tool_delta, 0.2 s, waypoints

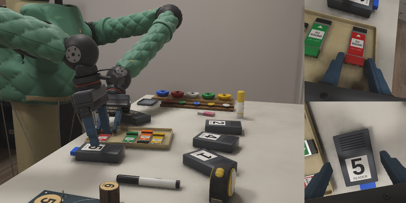R -130 275 811, 20 98 -3, -18 0 -98, 84. L -139 315 988, -11 60 -79, -99 0 14, 39. Camera 336, 0 23 97, 100 0 0

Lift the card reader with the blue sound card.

R500500503 L500500500500500500509
